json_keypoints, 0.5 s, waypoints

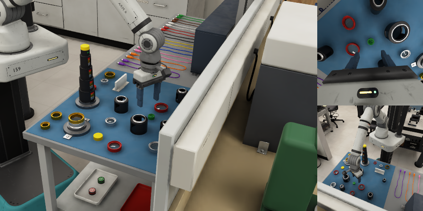R 631 206 65, 0 -1 -100, -7 -100 1, 65. Base. Camera 1400 -607 732, -56 64 -52, 72 69 6
{"arm": {"points": [630.7, 206.6, 185.1, 633.6, 248.2, 64.7, 627.8, 162.9, 65.4]}, "base": [0.0, 0.0, 0.000]}

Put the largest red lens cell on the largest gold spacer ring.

{"arm": {"points": [636.1, 277.3, 161.1, 639.2, 320.2, 41.2, 634.0, 234.9, 41.0]}, "base": [-0.1, 0.0, 0.000]}
